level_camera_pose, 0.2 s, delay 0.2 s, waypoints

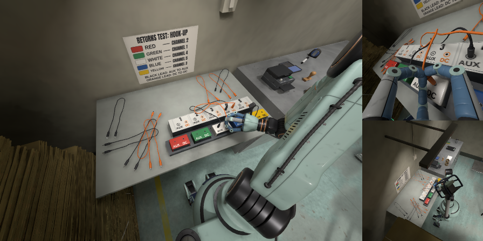R 230 536 342, -84 35 41, 49 82 29, 0, tips 0 -2 132, 10 6 133, -7 5 132. Base. Camera 1503, 0 85 53, 100 0 0
R557634335416535541549582529000t500500500i500500500m500500500 B500500500

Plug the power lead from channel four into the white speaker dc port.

R560634335420547538556581517011t500516486i478487479m520488481
